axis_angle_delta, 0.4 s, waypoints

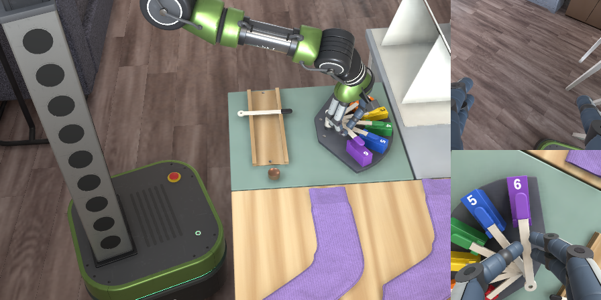R 485 -415 847, -9 -1 -100, -99 -13 9, 7, tips 0 -12 145, 12 12 147, -12 12 146. L 311 420 991, 69 13 -71, 18 -98 0, 126, tips 0 75 145, 12 -74 147, -12 -74 147. Base. Camera -58 -1256 1780, 20 67 -71, 93 -35 -7

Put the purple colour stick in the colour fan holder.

right position: 0.2 0.0 -0.7; gripper: 0.0; thumb: 0.0 1.4 -0.6; index: 0.0 -1.1 -0.4; middle: 0.0 -1.2 -0.5
left position: 0.0 0.0 0.0
base: 0.0 0.0 0.0
